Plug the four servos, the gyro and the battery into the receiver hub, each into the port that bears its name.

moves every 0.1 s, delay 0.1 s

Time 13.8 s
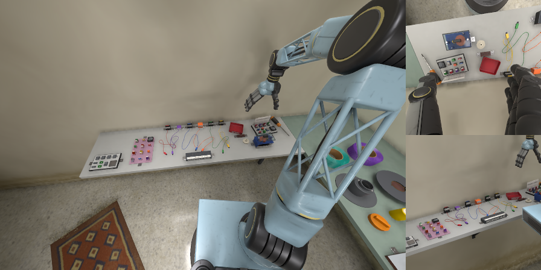C550 R596638421500600500400500508152t500408676i530590678m500590678r470590678e580522316

hold
Ri500503499r500503499
Ri500513494r500513494
Ri500520490r500520490
Ri500528483r500528483
Ri500522485r500522485
Ri500512491r500512491
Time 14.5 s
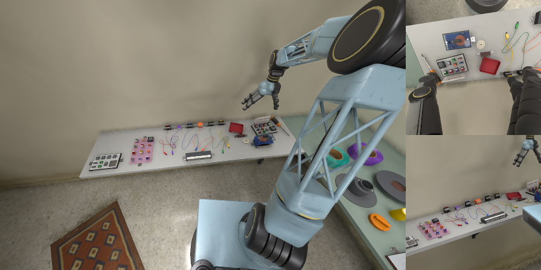C550 R596638421500600500400500508152t500407676i530615665m500590678r470615665e580522316

Ri500506495r500506495
Ri500503497r500503497
hold
R496501498i500503498r500503498
R489503494i500504496r500504496
R476506487i500503497r500503497
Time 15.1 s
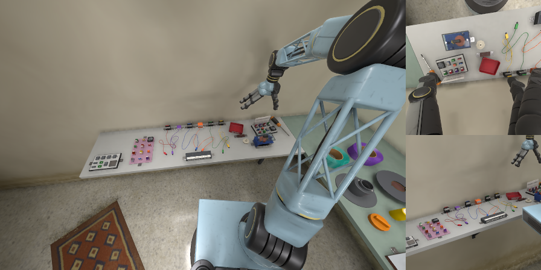C550 R594638420500600500400500508152t500407676i530623659m500590678r470623659e580522316

R462509480
R454511475500499500500
R451512474
R452513475
R452513475
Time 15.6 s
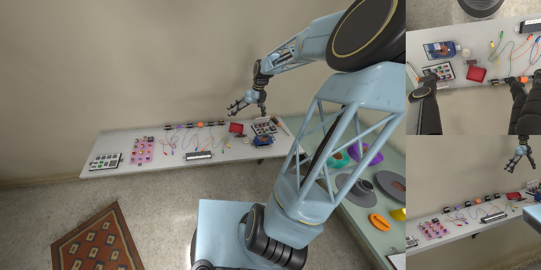C550 R572644409500600500400500507152t500407676i530625656m500590678r470625656e572517310

R452512474
R452512474499499500500
R453512475
R452513475500499501500
R452512475
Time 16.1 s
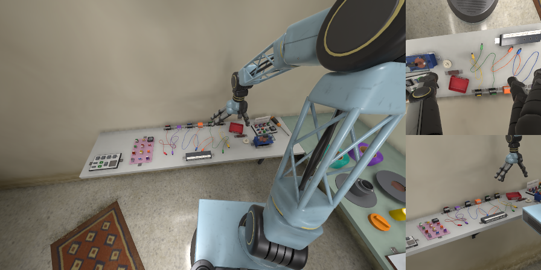C550 R546651395501600500400501506152t500407676i530625656m500590678r470625656e563513304

R452512474
R452513475
R452513475
R453512474500499500500
R453512474
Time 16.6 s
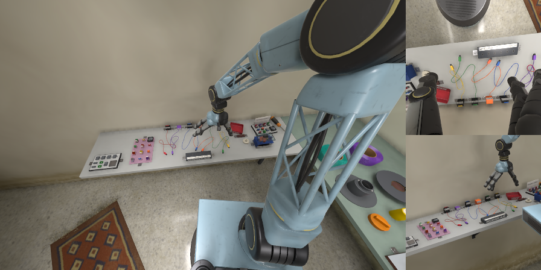C550 R522658383500600500400500506152t500407676i530625656m500590678r470625656e554512302

R457511477499499501500
R465509482
R476507487
R485504492
R493502496
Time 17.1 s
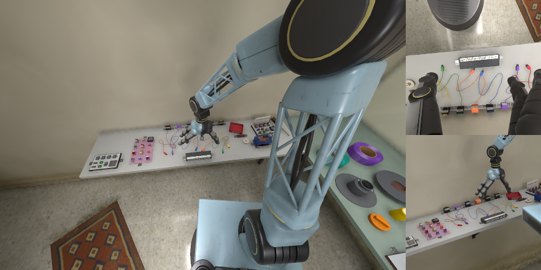C550 R501663372501600500400501504152t500407676i530625656m500590678r470625656e547513304

hold
R500500500
hold
hold
R500500501501501501500t500504500m500496500
R501502502501503503500t500507500m500493500
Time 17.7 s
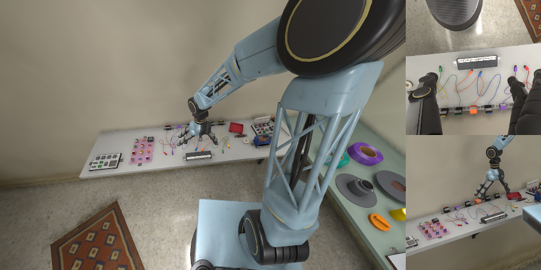C550 R499664371500600500400500505152t500408676i530625656m500590678r470625656e546513304

R501505503501508506500t500510500m500490500
R501508504502513509500t500510499m500490499
R502510505503515510500t500510499m500490499
R502511505503515511500t500508500m500490500
R502510506502515511500t500507500m500490500
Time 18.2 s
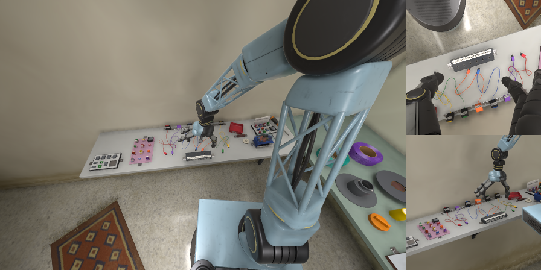C550 R499668373486599505404486524129t500422676i530625656m500574678r470625656e549513305

R502510506501515511500t500506500m500489500
R502510506501515511500t500507500m500489500
R501511505501516511500t500507500m500489500
R501510505501516510500t500508499m500489500
R501510505500516510500t500508499m500488500
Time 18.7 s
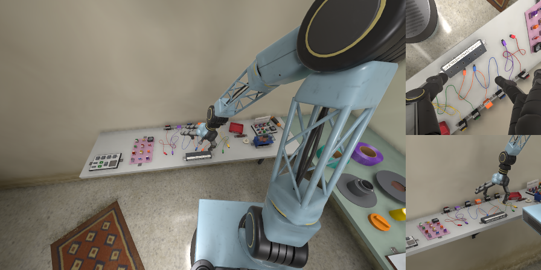C550 R499673376471595513418468548106t500430676i530625656m500560678r470625656e557515309

R501510506500516510500t500509499m500488497
R502509506500516510500t500509500m500488492
R501509505499516510500t500509500m500489487
R501509505499516509500t500509500m500490485
R500508506499517509500t500509500m500490490
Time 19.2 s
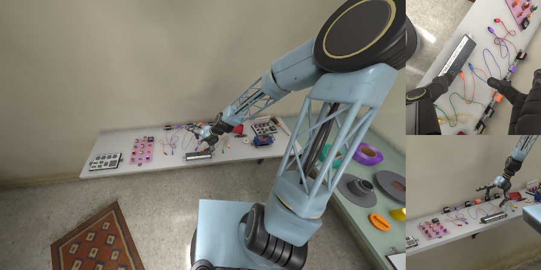C550 R500678379460589523444456570075t500442676i530625656m500541670r470625656e573521318

R500508505499517508500t500510495m500490495
R500508504498517508500t500511490m500489498
R499507504498517507500t500512486m500490500
R500506504498517506500t500511486m500495500
R500505504498518506500t500510491m500496500
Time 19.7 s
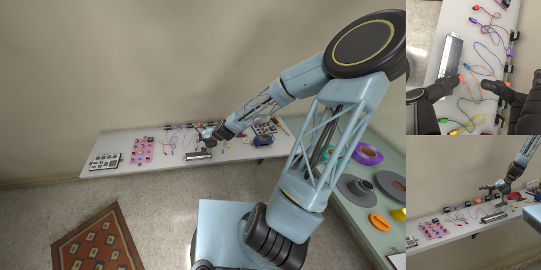C550 R500682383457583534476453585043t500458667i530625656m500525660r470625656e587530326

R500504504498518505500t500508496
R500504504498518505500t500506499e510513512
R499503503498518504500t500505500e506512512
R499502503497518503500t500506500m500499500
R499501503497518503500t500506500
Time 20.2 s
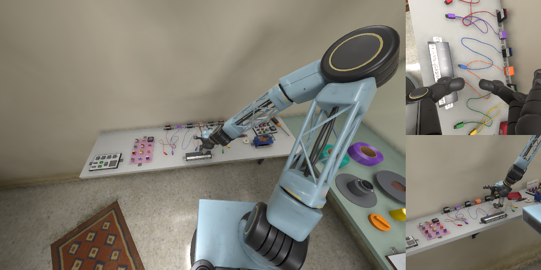C550 R500685385464581545515457589027t500471657i530625656m500521660r470625656e593538332

R499501502497518502500
R500501502497518502500t500499500i500499501m500499500r500499501e489502507
R499500502497518502500t500501499i500497503m500495498r500497503
R499499502496518502500t500501500i500500501m500500501r500500501
R500499502496518502500m500499500e485498503
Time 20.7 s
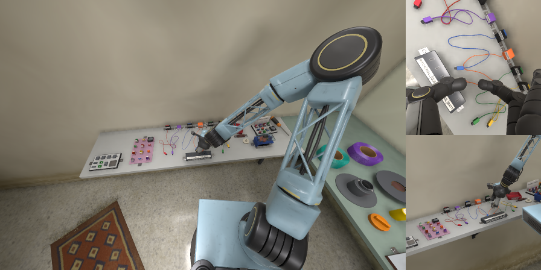C550 R500685386475583550544463582022t500474658i530624657m500519660r470624657e589539336

R500499501495518502500t500502501m500502501
R501499502494518502500e487498502
R500499502494518502500
R500501501493517502500t500501500m500501500
R501501501493516502500
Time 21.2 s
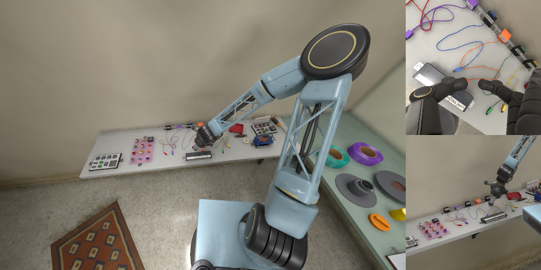C550 R500685387490587547573475563020t500477658i530623658m500520660r470623658e582537338

R501501500492516502500e496502503
R501502501491516503500
R501503501490516503500
R501504501489515502500
R501505501489515502500
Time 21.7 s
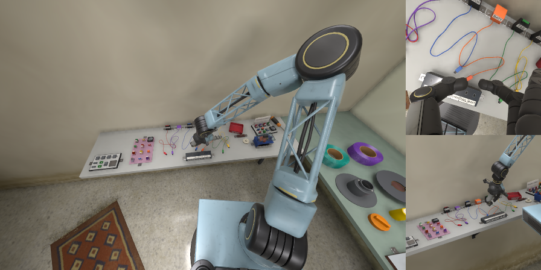C550 R501686388498594534591488540020t500477658i530623658m500520660r470623658e580539340

R502506501488515502500
R503507500488514502500
R503508500488514502500
R503509500487514502500
R503509501487514501500
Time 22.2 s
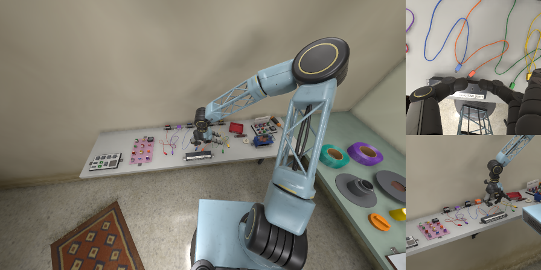C550 R502690387500599513599498515020t500477658i530623658m500520660r470623658e584546346

R503509502487513501500
R502509501487513500500
R502509501487514500500
R501509501487514499500
R502508502487513499500
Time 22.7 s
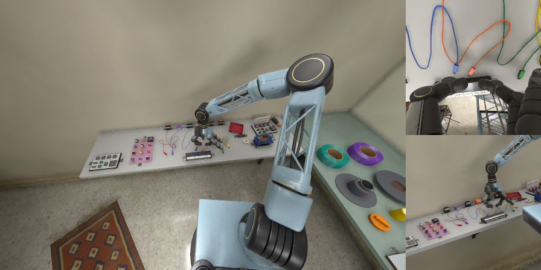C550 R503695387499599488599500489020t500477658i530623658m500520660r470623658e589559354

R501508502487513499500
R502508501487514498500
R501507501489512498500
R501506501491510498500
R501504501493507498500
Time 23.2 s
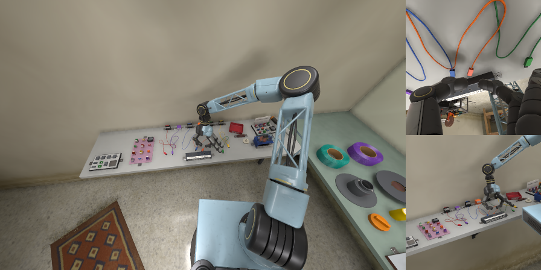C550 R504699387496594466594492466020t500477658i530623658m500520660r470623658e591571361

R500502500496504499500
R499501500498502500500
hold
R500500500
hold
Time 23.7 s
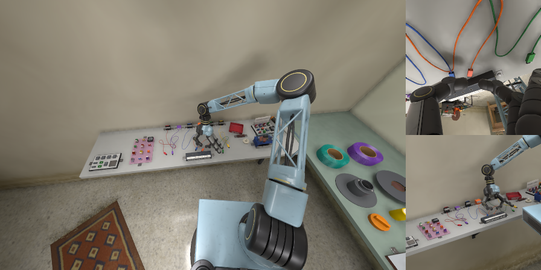C550 R504700387494592461591489461020t500477658i530623658m500520660r470623658e591575363

hold
R499503499
R498507498
R497511498500499500500
R498513498
R499513499
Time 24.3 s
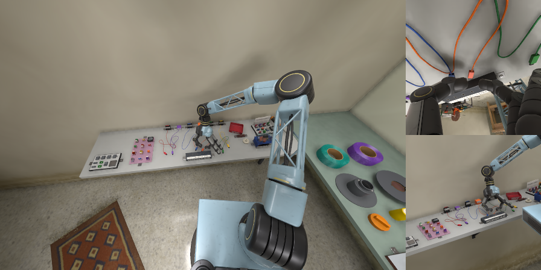C550 R503703387495592461592489461020t500477658i530623658m500520660r470623658e590576365

R500511500
R500508500
R500505500
R500505499
R500502499500499499500
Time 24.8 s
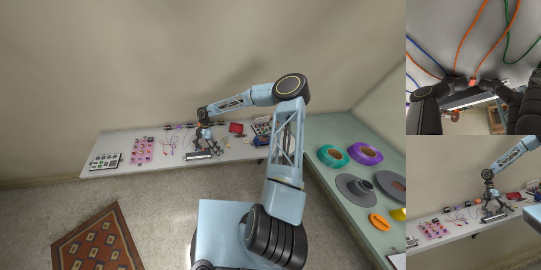C550 R503708387494592461592489462019t500477658i530623658m500520660r470623658e589579366

R500502499
Rt500499501
hold
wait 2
Rt500498502
hold
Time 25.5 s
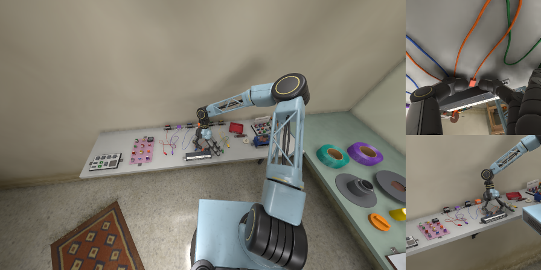C550 R503708387495592461592489462019t500478657i530623658m500520660r470623658e589579366

hold
hold
Rt500497502
hold
hold
hold
hold
hold
Rt500497503
hold
Rt500496503
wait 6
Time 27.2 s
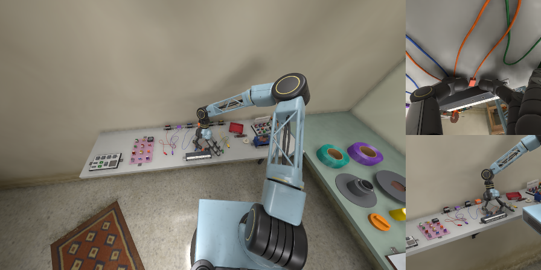C550 R503708387495592461592489462019t500478658i530623658m500520660r470623658e589579366

Rt500500501m500498500
Rt500504501m500495500
Rt500504500
Rt500504500m500495500
Rt500504500m500495500
Rm500495500
Rt500503500m500495500
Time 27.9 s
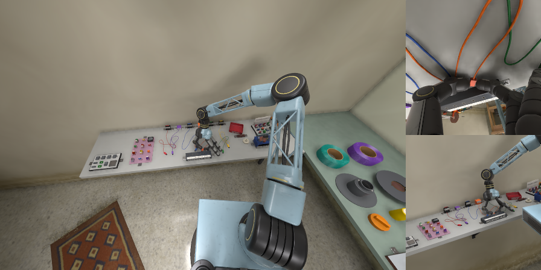C550 R502708387495592461592489462009t500482657i530623658m500514660r470623658e589579366

Rt500502499i500501499m500495497r500501499
Rt500508496i500498502m500486492r500498502
Rt500510495i500494505m500484490r500494505
R500501499t500507497i500494505m500488494r500494505
Rt500508496i500495504r500495504
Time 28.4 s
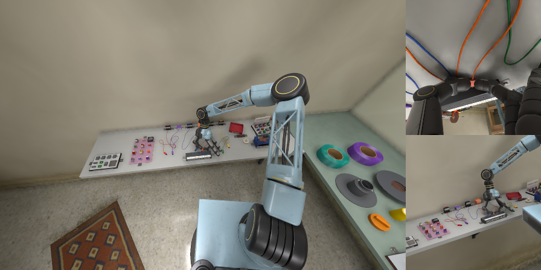C550 R503708387495592461592489462005t500483658i530621661m500512660r470621661e589579366

Rm500487493
Rt500509495i500499500m500486492r500499500
hold
R500501499t500510495m500484491r500501499
R500500499500501500500i500501500r500503498
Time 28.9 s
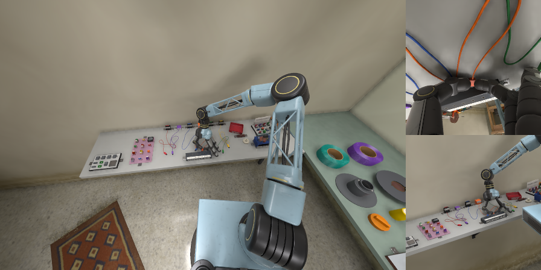C550 R503708387496592461592489462005t500483658i530613667m500511660r470612668e589579366

R500499499502502498500t500511494m500483490
R499496499504503495500i500500499m500482489r500503498
R499492499507505491500t500512493i500498501
R499488499510507488500t500513493i500495503m500481488r500499501
R498485499511508487500i500492505m500480488
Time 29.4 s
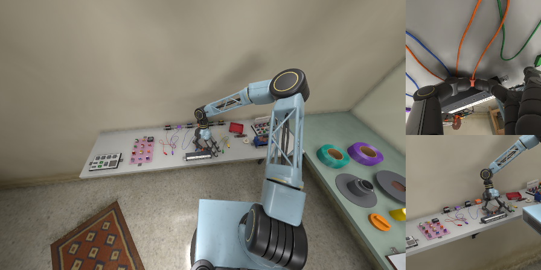C550 R503706386501594467589484457005t500483658i530612667m500511660r470612667e584573365

R499484499511508487500
R499484499511507487500t500514491i500493504m500479486r500499501
R499484499511507487500
R498485499511508486500t500515491i500495502m500477485r500498501
R498485499511508486500i500495502m500477484r500498501
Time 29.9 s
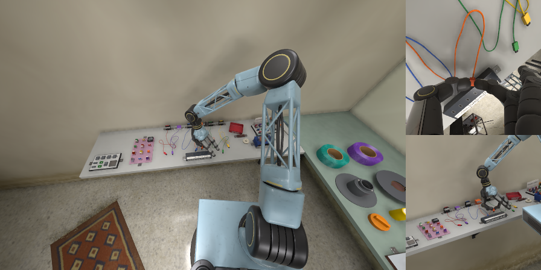C550 R502699386519597483577475442005t500483658i530603673m500511660r470611668e565555357

R498485498510507487500i500495502
R499485497510507487500
R500485497511508486500i500497501
R500486495511508486500
R501487493510507486500
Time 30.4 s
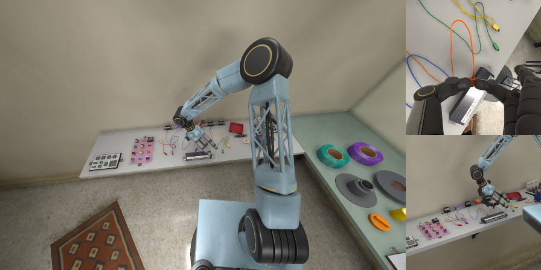C550 R502690386543590498558471424005t500483658i530596675m500511660r470604673e546546351

R503490491510507486500
R504494488511507486500
R504497486511508487500
R504501486510508487500
R505505487510507486500
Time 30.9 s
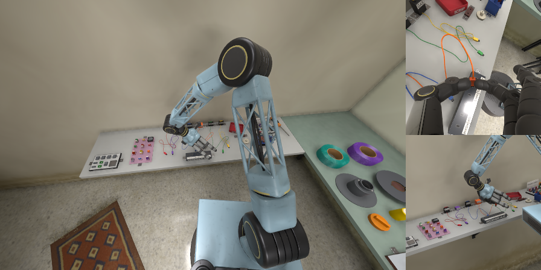C550 R504685380564576507539475412005t500483658i530595676m500511660r470604673e530545347

R506509489510507486500
R505511492511508487500
R505514496511508487500
R504515498510508486500
R503514499510507486500
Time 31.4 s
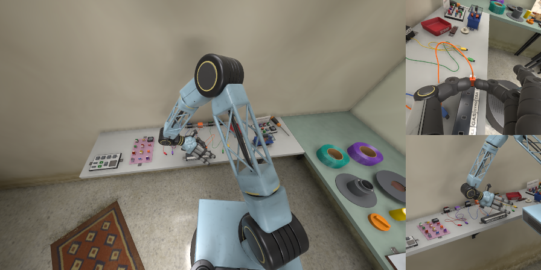C550 R508690375582556509520486403005t500483658i530595676m500511660r470604673e512555349

R503513500510507488500
R502510500508505491500
R502507500505503493500
R502504500
R501503500
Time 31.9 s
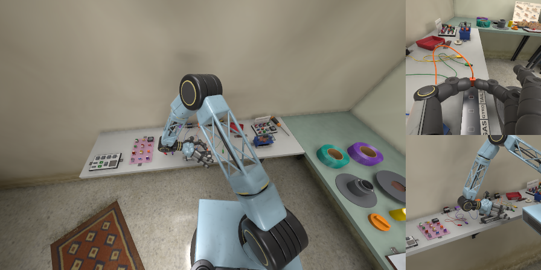C550 R509695375593537506507498400005t500483658i530595676m500511660r470604673e500569353

hold
hold
hold
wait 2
R501500500500502500500
R502501501500503500500
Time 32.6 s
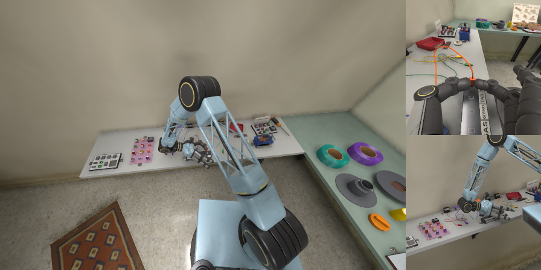C550 R509696375593536506507498400005t500483658i530595676m500511660r470604673e499570353

R502502501500502500500
R502503500
hold
R501502500
R501503500
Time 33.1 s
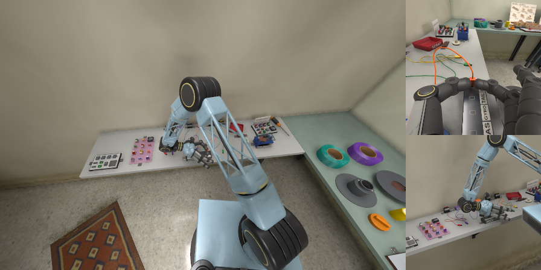C550 R510697375593536503504498400005t500483658i530595676m500511660r470604673e500571354

hold
R500501500
hold
hold
hold
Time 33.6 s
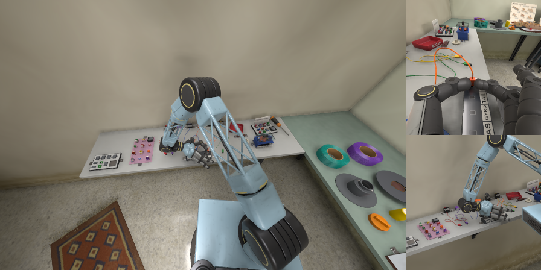C550 R510698375593536503504498400005t500483658i530595676m500511660r470604673e499572355

hold
R500501500
R501502500500501500500
R501502500
R500503500
R500503499
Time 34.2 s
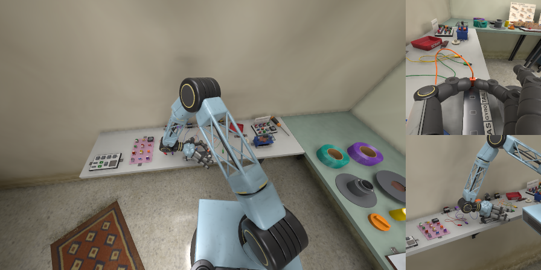C550 R510698375593536503503498400005t500483658i530595676m500511660r470604673e499572355

R501503500
R501503500
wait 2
R501503500
R501504500
R501505500
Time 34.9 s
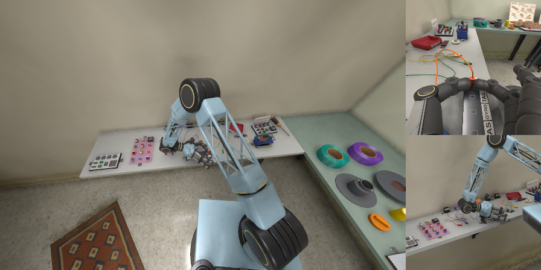C550 R510699375593536503503498400005t500483658i530595676m500511660r470604673e499573355

R501505500
R501504499
R501503499
R501503500
hold
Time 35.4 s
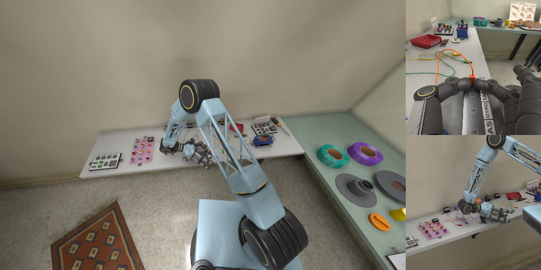C550 R510700375593536503504498400005t500483659i530595676m500511660r470604673e499574355

hold
R501501500499500502500t500508495m500487493r500502499
R501499500499500503500t500500499m500499500r500501500
R501496500501499502500t500499500m500501500
R502492499503498501500
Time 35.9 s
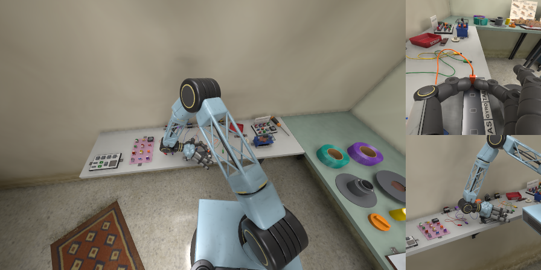C550 R510700375592538502504498400005t500483658i530595676m500511660r470604673e500573355

R504488499506497502500t500498501m500502500r500499501
R507486501507496502500t500498500i500502499m500502500r500500501
R508491501506496502500t500496500i500504498m500504500r500502499
R507497501504497501500t500498500i500510495m500504500r500507496
R504500500502499500500t500500499i500518490m500503500r500508495
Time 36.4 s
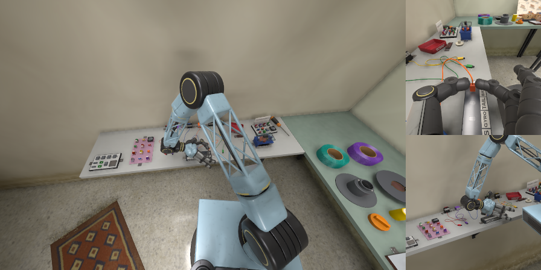C550 R513695376591541512510508401009t500481659i530596675m500514661r470604673e501565351

R502500500t500502500i500519489r500513490
Ri500514491r500509493
Rt500503500i500513490m500498500r500514489
Rt500506500m500494500
R500501500
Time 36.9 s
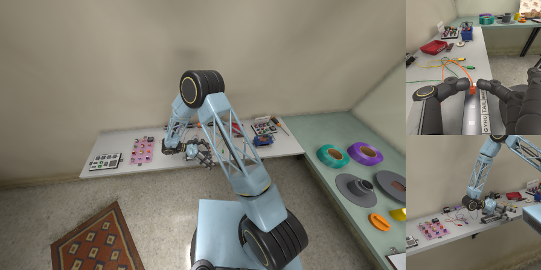C550 R514695375590540513511509401011t500481658i530619662m500516661r470618663e501564351

Rt500505500m500494500
Rt500504499m500494499
Rt500504499m500494499
Rt500504499m500494499
Rt500505499m500494499
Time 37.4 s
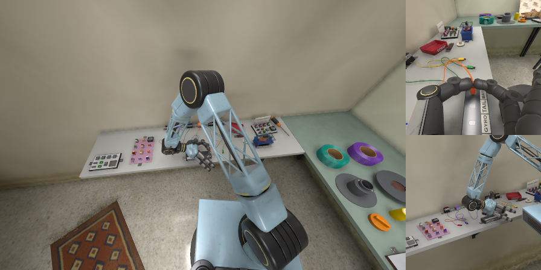C550 R514695376591540513510509401000t500487659i530624657m500509661r470624657e501565351

Rt500502498m500495497
Rt500507495i500494505m500489493r500496504
Rt500508495i500493506m500487492r500493506
Ri500492506r500493506
R500501500i500492506r500492506
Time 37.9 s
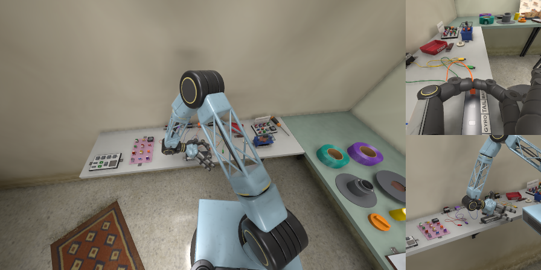C550 R514695376591540513510509401000t500488658i530620661m500507660r470621660e501564351

R500503500i500492506r500492506
R501504500t500507496i500492505m500487493r500492506
R501506500t500509495i500492505m500485491r500492505
R501507500t500510494i500492505m500483490r500492505
R501508500500500500500t500512493i500492505m500481488
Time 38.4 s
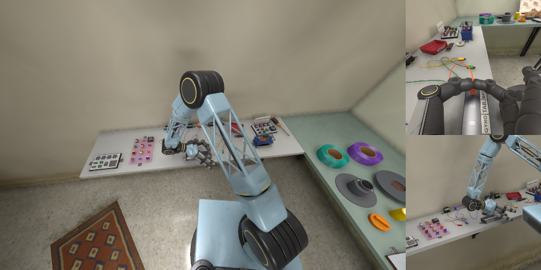C550 R514696376590540513510510401000t500489658i530608669m500507660r470610669e501565351

R501508500t500513492i500492505m500479486r500494503
R501509500t500514492i500493504m500478485r500495503
R501510500t500514492r500495502
Rr500496502
R502510500
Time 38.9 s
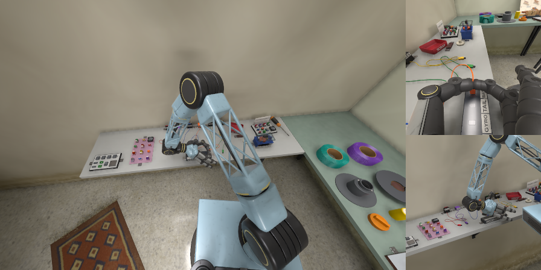C550 R514697376590541514510510401000t500489657i530598675m500506659r470601674e501566352

Ri500499500r500496502
hold
hold
Ri500498500
hold
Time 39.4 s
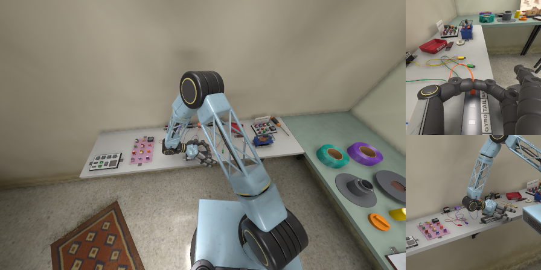C550 R514697376590541514510510401000t500489656i530596676m500506659r470596676e501565352

hold
Rr500499500
R502505500499500500500t500511494i500504499m500482489r500503498e503504504
R502501500499500501500t500502498i500516492m500495496r500515491
R502501500500500501500t500492501i500526484m500509500r500517491
R501501500t500489502i500521487m500513501r500522486
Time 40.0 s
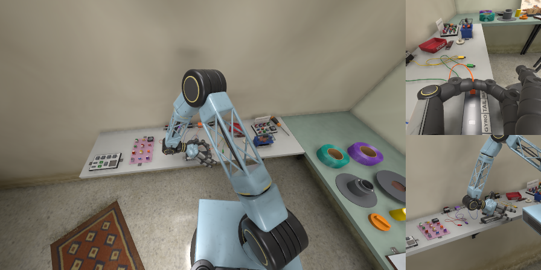C550 R514696376589543514510510401000t500489656i530604672m500507659r470603672e503564351

Rt500488502i500516488m500515502r500518487
Rt500491502
Rt500497501i500504496m500503501
Rt500500499m500499500
Rt500501500
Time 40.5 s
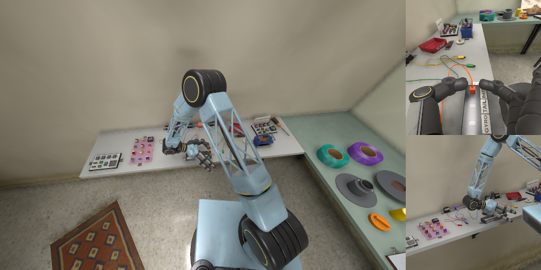C550 R514697376589543514510510401021t500477658i530624658m500521660r470624658e503564351

Rt500501500
R498498499
R495496499
R491492498498498502500
R488487498495496504500
